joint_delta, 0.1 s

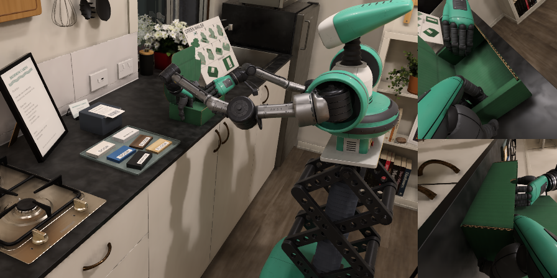R joints 46 33 -34 98 58 -53 -67, 627 -94 922, 71 1 -70, 6 100 7, 14, tips 15 36 123, 21 63 126, 4 66 125, -12 68 121, -27 69 109. L joints 78 15 -38 44 74 -95 -72, 630 131 925, 1 7 -100, 3 100 7, 14, tips 17 -32 122, 21 -61 126, 4 -61 126, -13 -61 121, -27 -62 109. Torso joints 230. Base. Camera -107 1498 1631, 37 -81 -46, -90 -44 6

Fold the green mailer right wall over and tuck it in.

R498500500500501504496529t500480501i500515500m500515500r500515500l500515500 L500500500501500500501529t498519502i500483499m500487499r500484500l499484500 B500500500
